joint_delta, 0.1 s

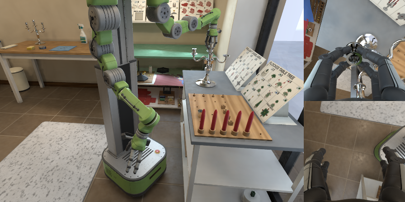R joints 8 -26 49 54 126 104 4, 341 -328 675, -20 -34 -92, -75 66 -8, 126, tips 18 -74 147, 18 74 147, -18 74 147, -18 -74 147. L joints 80 48 41 16 52 -135 123, 188 779 1011, 2 -4 -100, 89 -46 3, 12, tips 19 13 147, 18 -15 147, -18 -11 146, -18 11 147. Torso joints 717. Base. Camera 850 -750 1379, -57 66 -49, 76 65 -1

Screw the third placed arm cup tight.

R500497506496500499500500t500500500i500500500m500500500r500500500 L502496471555531462247488t500486494i500522490m500519491r500481490 B500500500
